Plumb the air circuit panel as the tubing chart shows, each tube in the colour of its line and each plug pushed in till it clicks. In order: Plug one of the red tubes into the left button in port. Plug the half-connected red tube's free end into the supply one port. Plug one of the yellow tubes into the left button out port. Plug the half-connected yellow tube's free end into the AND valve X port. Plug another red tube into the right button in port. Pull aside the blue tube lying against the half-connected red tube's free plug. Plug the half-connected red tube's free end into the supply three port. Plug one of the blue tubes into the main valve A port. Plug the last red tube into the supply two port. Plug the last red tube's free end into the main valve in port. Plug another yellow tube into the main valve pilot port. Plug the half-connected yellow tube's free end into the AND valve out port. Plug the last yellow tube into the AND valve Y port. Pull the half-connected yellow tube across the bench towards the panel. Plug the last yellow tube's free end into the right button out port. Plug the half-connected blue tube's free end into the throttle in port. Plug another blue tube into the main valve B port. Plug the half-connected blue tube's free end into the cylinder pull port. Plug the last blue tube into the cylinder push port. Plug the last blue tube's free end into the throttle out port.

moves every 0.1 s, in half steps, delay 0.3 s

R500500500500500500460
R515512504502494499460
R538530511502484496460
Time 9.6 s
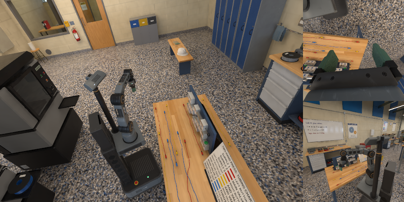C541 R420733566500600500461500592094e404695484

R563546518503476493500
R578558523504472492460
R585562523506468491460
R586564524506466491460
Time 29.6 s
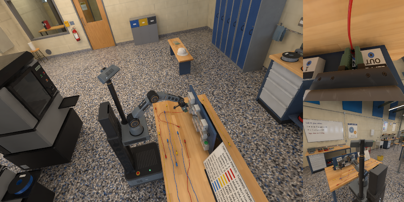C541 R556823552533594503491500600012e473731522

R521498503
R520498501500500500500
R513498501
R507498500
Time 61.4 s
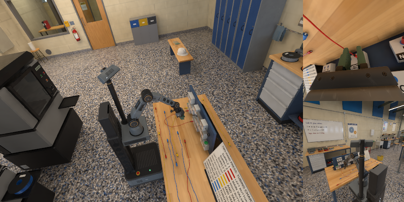C541 R541817518537592485541499591019e461716510

R469506389500536500500
R469504389498538501500
R466504388498538501500
R466504388500536500500
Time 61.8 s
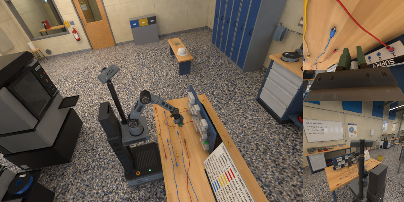C541 R534818493531592476564499577019e458713502

R467506390500536500500
R469504389498538501500
R469504389498538501500
R468504387498536501500
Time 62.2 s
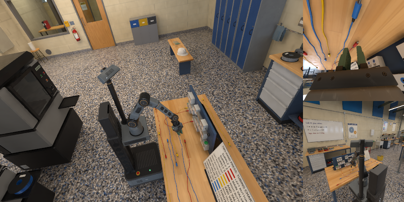C541 R526819466522592468584499553019e457712492

R467504390500536500500
R471504399500534500500
R474504411498530501500
R482504433498522501500
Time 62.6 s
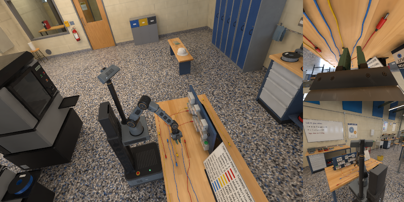C541 R519820443512592463596499528019e457714482

R487502456500514500500
R493500478500508500500
hold
hold
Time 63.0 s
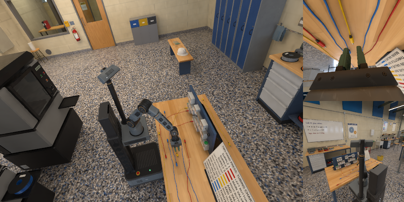C541 R514821428505592462599500511019e458716476

hold
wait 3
R500528500500498500500
R501554502
R501562502500498500500
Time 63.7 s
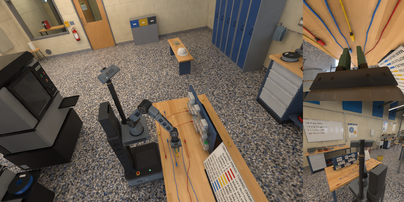C541 R514821427504592461599500510019e458716475

R499550503
R498534501
R500522500
hold
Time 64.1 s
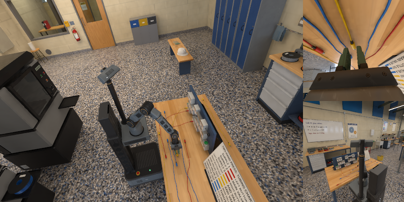C541 R514830427505592461599500511019e462720473

R500506500
R500506500500500500480
hold
hold
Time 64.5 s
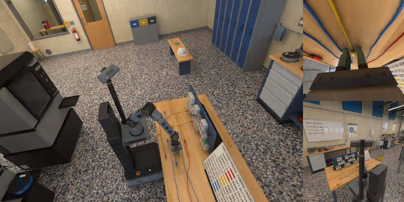C541 R514834427505592461599500512020e464723472

hold
hold
hold
hold
hold
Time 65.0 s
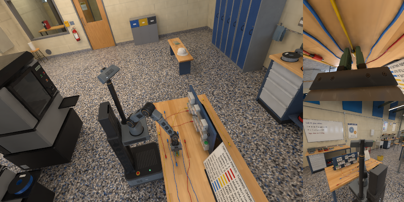C541 R514834427505592461599500512013e464723472

hold
hold
R504478507500498500500
R508450516500494500500
R514434543500482500500
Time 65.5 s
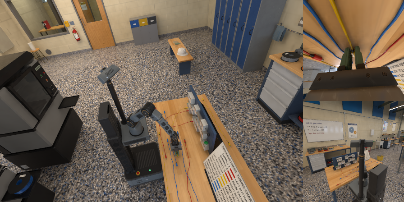C541 R514834427505592461599500512012e464723472

R521436570500472500500
R523440585500468500500
R526442589500468500500
R526444589500468500500
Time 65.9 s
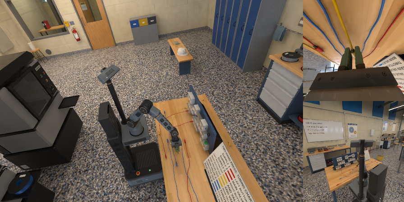C541 R517822436510592462597500524012e458715479

R526444589501466502500
R527444590503466501500
R527446590502466499500
R528450592500466500500
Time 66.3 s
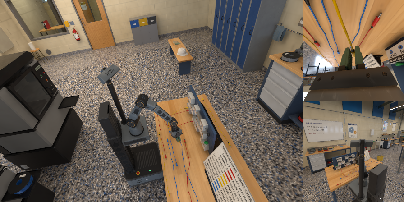C541 R523810455519592465588500547012e451709489

R527454595501464502500
R528460597501464502500
R529468598500464500500
R528476599502462499500
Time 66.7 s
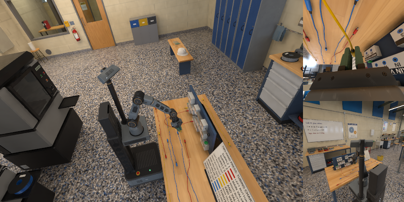C541 R528799475527592471573500568012e445706496

R528482599502462499500
R527490598502464499500
R529496598500464500500
R528504599500462500500
